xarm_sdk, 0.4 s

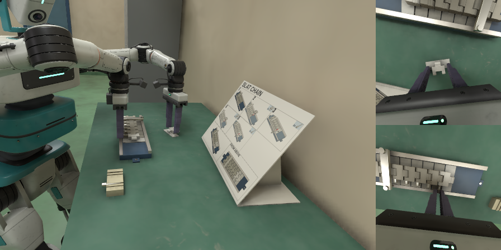R 322 105 40, -1 -1 -100, 52 -86 0, 10. L 475 286 29, 0 0 -100, -76 65 0, 56. Base. Camera 743 -598 418, -20 91 -37, 96 25 9
right.set_servo_cartesian([322.5, 105.4, 40.3, 179.9, 0.5, 31.2])
right.set_gripper_position(69)
left.set_servo_cartesian([475.1, 286.3, 28.7, 179.8, -0.1, -130.8])
left.set_gripper_position(374)
base.move(0.0, 0.0, 0.0)

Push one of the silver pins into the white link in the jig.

right.set_servo_cartesian([335.3, 113.4, 40.3, 180.0, -0.2, 31.1])
right.set_gripper_position(0)
left.set_servo_cartesian([475.8, 287.1, 18.7, 179.9, -0.1, -130.8])
base.move(0.1, 0.1, 0.0)
